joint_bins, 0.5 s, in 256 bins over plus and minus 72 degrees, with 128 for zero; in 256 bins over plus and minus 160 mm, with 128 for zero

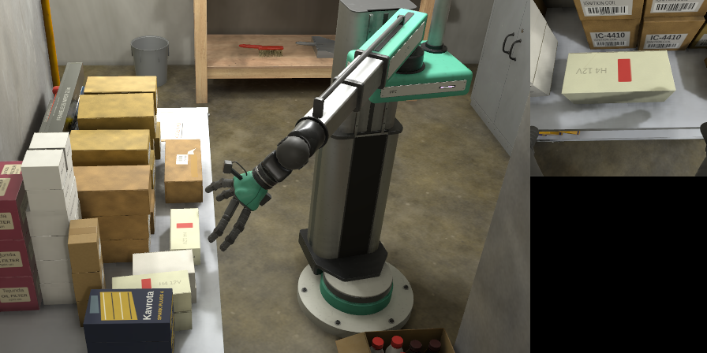R joints 42 156 201 -40 -67 155, 644 -732 1023, -11 -70 -71, -99 16 0, 126, tips 18 -92 134, 18 92 135, -18 92 135, -18 -92 135. Torso joints 868. Camera 1831 -974 1962, -79 24 -56, 26 96 4

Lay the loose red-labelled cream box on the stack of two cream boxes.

128 128 128 128 128 128 255 128 128 128 128 128 128 128 128 128 128 128 128 98
